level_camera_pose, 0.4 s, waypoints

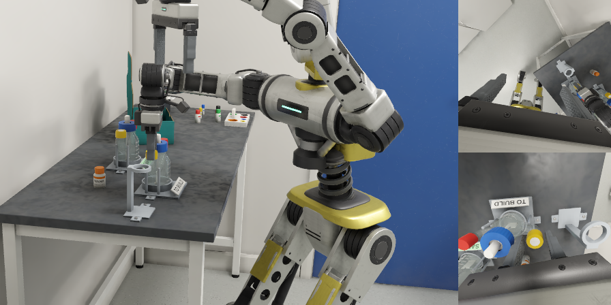R -184 464 1526, 0 100 0, 3 0 -100, 42. L -105 177 1221, 0 100 0, -56 0 83, 110. Base. Camera 592, 1 28 96, 100 -5 0
R454616631500600500503500400042 L474544555500600500444500583110 B500500500

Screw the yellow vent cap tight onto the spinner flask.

R454616631500600500576500435042
